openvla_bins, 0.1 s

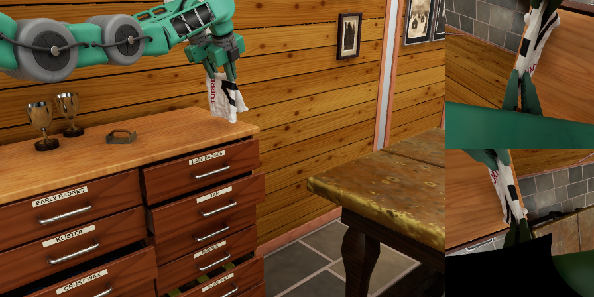R 32 -221 1182, 19 70 69, 76 -55 34, 4. L -26 -244 1260, 37 77 51, -72 59 -37, 8. Base. Camera 1309, -5 -94 -34

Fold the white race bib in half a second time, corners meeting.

121 134 125 129 128 125 14 121 135 125 131 129 127 10 128 128 128
